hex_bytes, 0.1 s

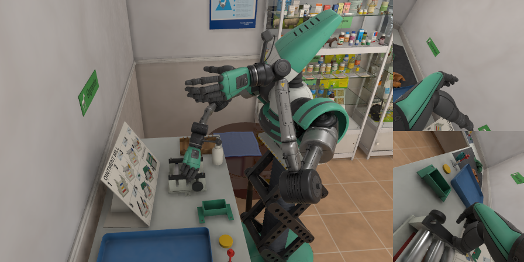R -53 878 1006, -39 92 -1, 6 1 -100, 19, tips 10 22 124, 15 69 125, 7 43 74, -10 40 66, -21 39 59. L 1 312 775, -90 11 43, 43 -3 90, 96, tips 15 12 123, 21 -106 124, 4 -106 125, -13 -107 122, -28 -104 102. Base. Camera 986, -1 53 85, 100 2 0

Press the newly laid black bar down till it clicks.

7EB7FE7CD800800800C6880D7BA8087FA842800800800800800800800800800800800800800800800800000800800800800800800800800800800800800800800800800800800
